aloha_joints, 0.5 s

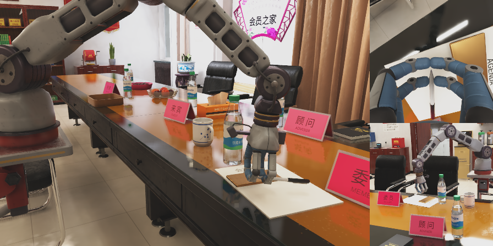R joints 39 56 79 -1 51 -100, 776 -410 42, -9 5 -99, 48 88 0, 0, tips 18 -8 130, 18 5 130, -18 11 130, -18 -12 130. Torso joints 405. Camera 275 -944 373, 47 85 -24, 87 -49 -1
[0.687, 0.973, 1.386, -0.024, 0.888, -1.742, 0.00, 0.018, -0.008, 0.130, 0.018, 0.005, 0.130, -0.018, 0.011, 0.130, -0.018, -0.012, 0.130, 0.405]

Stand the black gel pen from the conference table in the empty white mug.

[0.687, 0.955, 1.389, -0.023, 0.905, -1.743, 0.00, 0.018, -0.006, 0.129, 0.018, 0.002, 0.129, -0.018, 0.008, 0.129, -0.018, -0.008, 0.128, 0.405]
